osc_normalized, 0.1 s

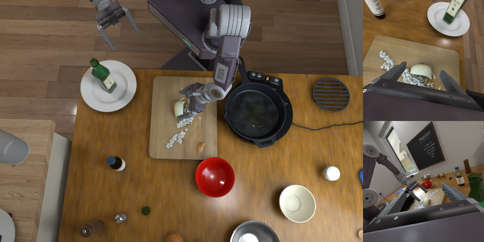R 376 -45 281, 20 98 -7, 95 -21 -21, 110. L 359 272 103, 35 -40 -85, -74 -68 2, 105. Camera 635 552 1224, -19 -19 -96, -73 69 1

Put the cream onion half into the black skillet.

[0.000, 0.000, 0.000, 0.000, 0.000, 0.000, -1.00, 0.013, -0.014, -0.065, 0.000, 0.000, 0.000, -0.82]
